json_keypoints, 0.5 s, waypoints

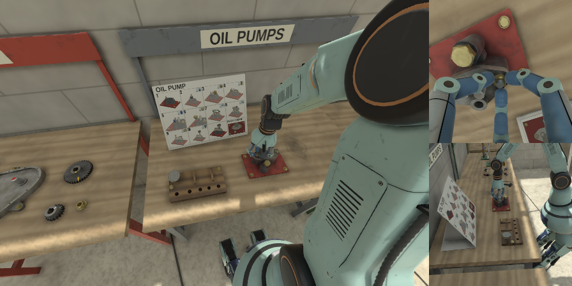R 358 -83 80, 1 0 -100, 84 54 0, 17, tips 0 -18 145, 15 7 145, -13 9 145. Base. Camera 46 191 633, 59 -16 -79, -25 -97 0
{"arm": {"points": [357.5, -83.2, 200.2, 342.4, -93.4, 80.1, 373.9, -73.1, 80.3], "thumb": [0.0, -17.8, 145.2], "index": [15.1, 7.0, 145.3], "middle": [-13.1, 8.8, 145.0]}, "base": [0.0, 0.0, 0.000]}

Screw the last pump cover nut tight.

{"arm": {"points": [357.6, -83.3, 199.9, 340.0, -96.8, 79.9, 376.5, -69.9, 80.0], "thumb": [0.0, -20.4, 146.0], "index": [17.6, 10.0, 146.1], "middle": [-17.3, 9.9, 146.2]}}
